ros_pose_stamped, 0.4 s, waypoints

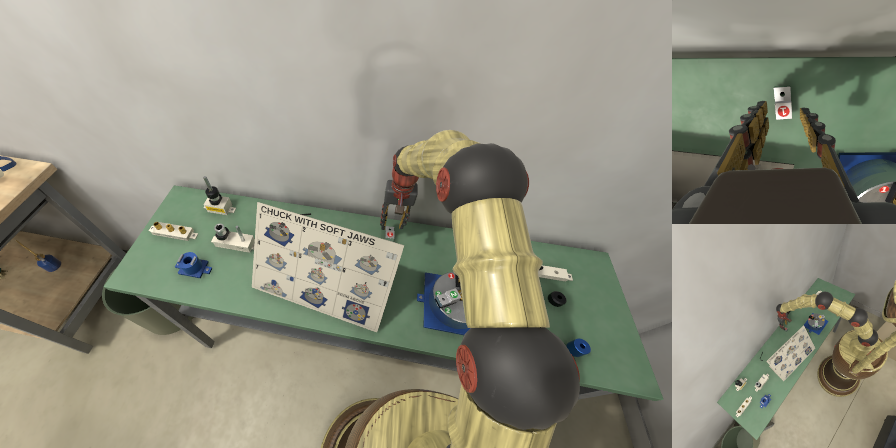R 693 147 84, -1 0 -100, 5 -100 0, 48. Base. Camera 55 210 921, 57 12 -81, 21 -98 0
pose: {position: {x: 0.6933, y: 0.1467, z: 0.0843}, orientation: {x: 1.000, y: 0.027, z: -0.004, w: 0.000}}
gripper: {position: 0.0477}
base: {forward: 0.0000, left: 0.0000, turn_left: 0.000}

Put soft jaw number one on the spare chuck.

pose: {position: {x: 0.6889, y: 0.1471, z: 0.0301}, orientation: {x: 0.999, y: 0.035, z: 0.001, w: -0.004}}
